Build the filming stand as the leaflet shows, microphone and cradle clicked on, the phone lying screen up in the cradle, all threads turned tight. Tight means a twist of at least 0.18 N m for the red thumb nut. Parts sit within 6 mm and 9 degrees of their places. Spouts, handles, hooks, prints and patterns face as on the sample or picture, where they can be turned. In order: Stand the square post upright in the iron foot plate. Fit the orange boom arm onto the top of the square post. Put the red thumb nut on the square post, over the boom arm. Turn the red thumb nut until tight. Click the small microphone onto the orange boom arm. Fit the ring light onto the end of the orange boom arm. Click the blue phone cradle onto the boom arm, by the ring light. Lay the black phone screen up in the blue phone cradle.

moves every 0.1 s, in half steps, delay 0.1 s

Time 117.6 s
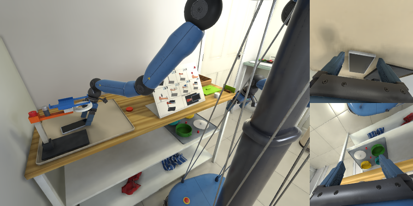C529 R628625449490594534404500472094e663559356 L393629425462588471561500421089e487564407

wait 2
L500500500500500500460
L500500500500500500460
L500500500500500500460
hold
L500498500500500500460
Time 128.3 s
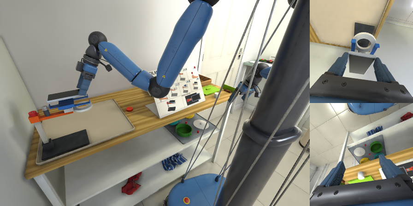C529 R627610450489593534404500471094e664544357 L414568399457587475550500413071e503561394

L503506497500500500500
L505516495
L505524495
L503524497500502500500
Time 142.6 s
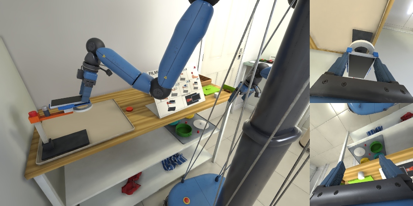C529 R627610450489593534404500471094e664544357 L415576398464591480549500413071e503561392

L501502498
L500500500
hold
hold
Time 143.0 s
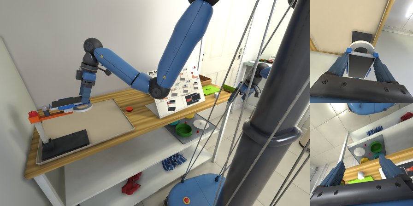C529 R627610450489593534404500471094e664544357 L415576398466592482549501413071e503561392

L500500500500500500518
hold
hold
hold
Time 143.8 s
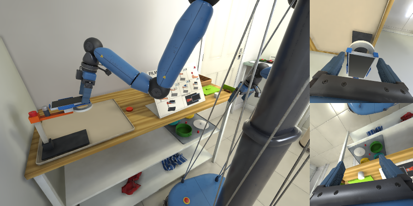C529 R627610450489593534404500471094e664544357 L416575398466592482549501413089e502561392

L513460497505502514500
L513476489507502521500
L514496481509504527500
L515506477512504530500
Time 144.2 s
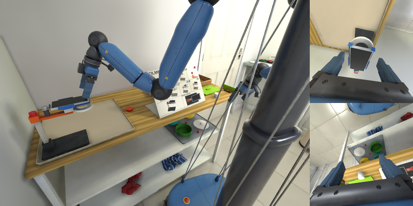C529 R627610450489593534404500471094e664544357 L418569397454588486547510412089e511564389

L518506478514504526500
L524492482513504514500
L531478484514506502500
L537468487516506496500
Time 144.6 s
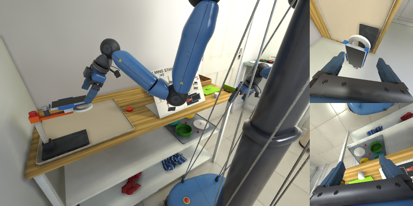C529 R627610450489593534404500471094e664544357 L422569393441581495542525413089e521567386

L537464487514506494500
L529470491512504495500
L518482495507502498500
L509492496
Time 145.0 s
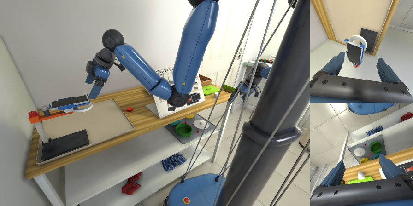C529 R627610450489593534404500471094e664544357 L430561390444583507539534414089e522567384

hold
L499500502500500500500
hold
L500500500
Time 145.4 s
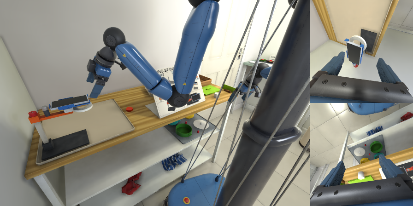C529 R627610450489593534404500471094e664544357 L431561390444583507539534414089e522567384

hold
L501500498
hold
hold
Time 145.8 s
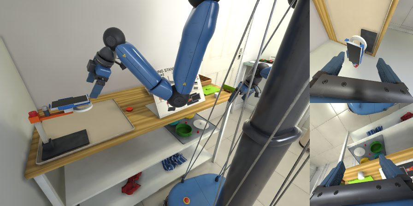C529 R627610450489593534404500471094e664544357 L431561390444583507539534414089e522567384

hold
L495502503499500498500
L488506507493498494500
L475514516487496488500
L463518523482496483500
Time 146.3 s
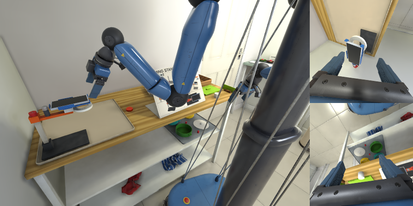C529 R627610450489593534404500471094e664544357 L429562391447585504541530414089e517566385

L455522527479494478500
L454524531477492477500
L462524525479494480500
L471526517485498486500
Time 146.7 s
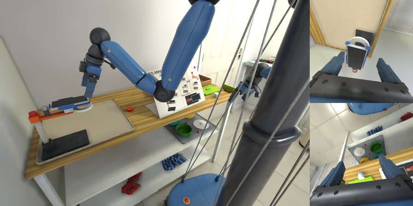C529 R627610450489593534404500471094e664544357 L421566396460591489547511413089e506563390

L482528505493498494500
L492530500
L497528497500500500500
L497522497
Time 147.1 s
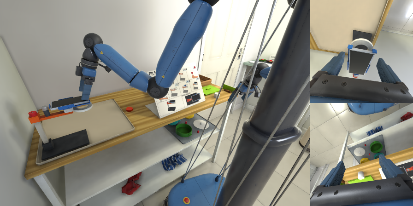C529 R627610450489593534404500471094e664544357 L416574398466592482549501413089e502561392

hold
L500504500
hold
L500500500
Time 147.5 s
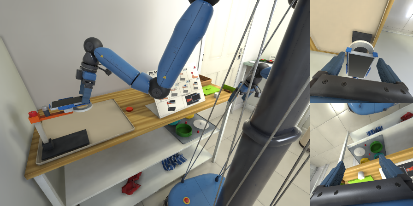C529 R627610450489593534404500471094e664544357 L416576398466592482549501413089e503561392

L500498500500500500460
L500498500500500500460
L500500500500500500460
L500500500500500500460
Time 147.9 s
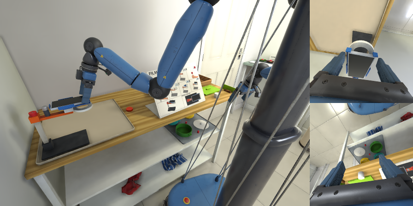C529 R627610450489593534404500471094e664544357 L416576398466592482549501413079e503561392

L500500500500500500460
L500500500500500500490
L500500500500500500490
L500500500500500500490
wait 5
L498500499
L498500501
L496500501500498500500
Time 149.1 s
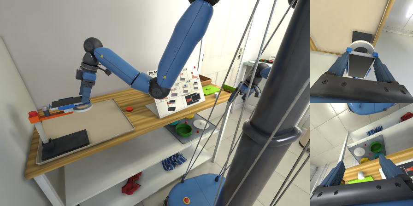C529 R627610450489593534404500471094e664544357 L415576398466592482549501413071e503561392

L496500501
L496500501
hold
hold
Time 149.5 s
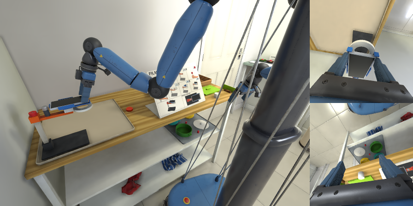C529 R627610450489593534404500471094e664544357 L415576398466592482550501414071e502561392

hold
hold
hold
L498500501
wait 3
L498500499500500500518
hold
hold
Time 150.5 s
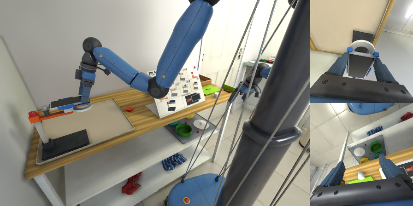C529 R627610450489593534404500471094e664544357 L415576398467592481550501414071e502561392

L500500500
hold
hold
L502494501
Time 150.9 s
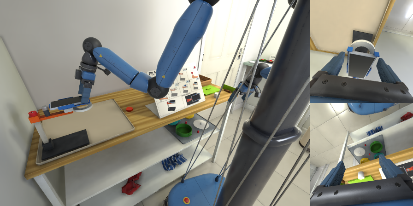C529 R627610450489593534404500471094e664544357 L414576398467592481550501414089e502561392

L506482502
L508468502503500505500
L513460499503502511500
L512470493505502520500
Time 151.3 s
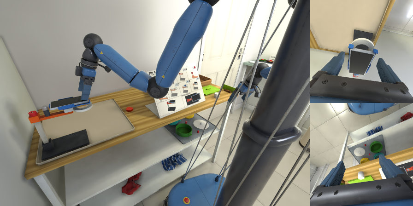C529 R627610450489593534404500471094e664544357 L416571398464592483550503414089e501561392

L510490486509504529500
L510504480510504532500
L513508476511504528500
L518500478513504520500
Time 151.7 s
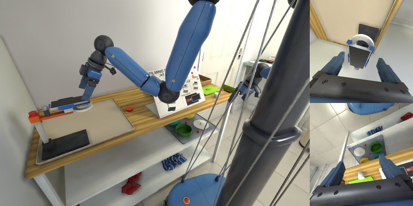C529 R627610450489593534404500471094e664544357 L419569395444582491545521413089e517566387

L528484483514504508500
L535470485515504498500
L541462486515506492500
L538466490513506491500
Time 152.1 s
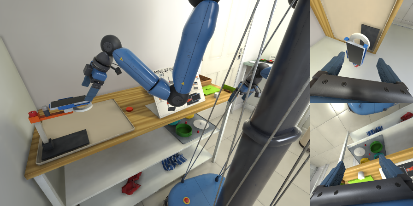C529 R627610450489593534404500471094e664544357 L425565391442581501542531414089e521567385

L529476493509504496500
L516486496506502500500
L506494500502502499500
hold
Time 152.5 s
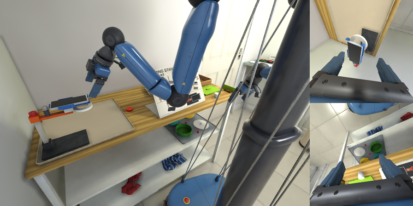C529 R627610450489593534404500471094e664544357 L430560390444582508540535415089e521567384

hold
hold
hold
hold
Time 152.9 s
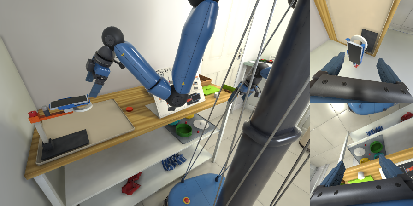C529 R627610450489593534404500471094e664544357 L430560390444583508540535415089e521567384

hold
hold
hold
hold
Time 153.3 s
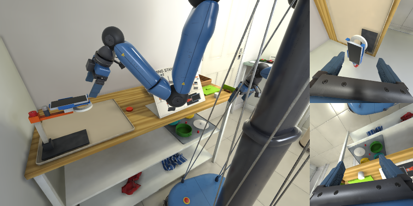C529 R627610450489593534404500471094e664544357 L430560390444583508540535415089e520567384

hold
hold
hold
hold
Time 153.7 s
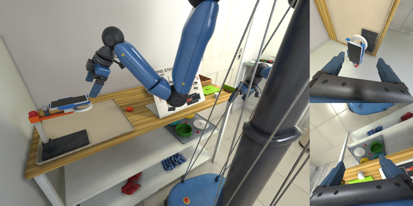C529 R627610450489593534404500471094e664544357 L430560390444583508540535415089e520567384

done
